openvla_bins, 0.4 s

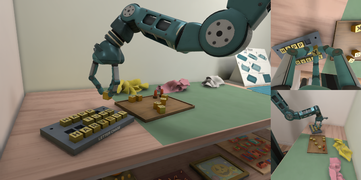R -93 2 568, -8 96 28, 99 5 13, 20, tips 0 -18 152, 13 8 151, -18 11 152. Camera 248, 6 -96 -26

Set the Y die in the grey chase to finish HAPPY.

106 145 122 122 159 132 9 128 128 128 127 128 128 129 128 129
